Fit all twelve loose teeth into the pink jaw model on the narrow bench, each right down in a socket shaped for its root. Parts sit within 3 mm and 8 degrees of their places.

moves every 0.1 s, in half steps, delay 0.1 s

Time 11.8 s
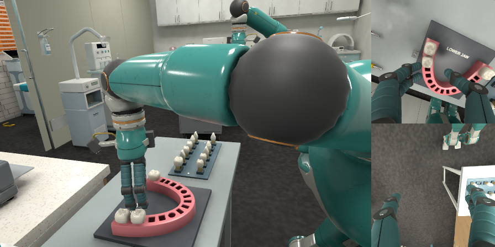C520 R553536500500600500471500404126t500425646i512574647m488574647e613510532 L474574356501600496488504599044t500531646i512470647m488470647e521512300

L519500558500464500500e486482531
L519502558500464500500
L518500558502464501500
L518502558502464501500
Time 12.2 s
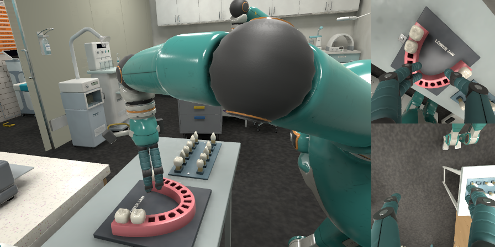C520 R553536500500600500471500404126t500425646i512574647m488574647e613510532 L478574367502600497465504594044t500531646i512470647m488470647e519510305

L518502556502464501500
L518502558502464501500
L518500558501464503500
L518500558499464502500e489484543
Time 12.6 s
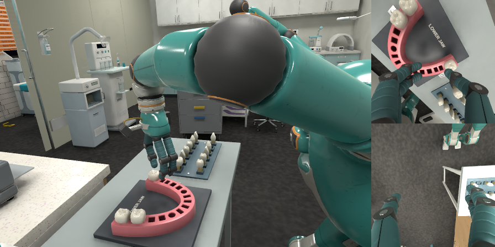C520 R553536500500600500471500404126t500425646i512574647m488574647e613510532 L482574379502600498441502581044t500531646i512470647m488470647e515508313

L519500558500464500500e490482545
L519500558502464501500e492484546
L518502558501466503500
L518502558501466503500
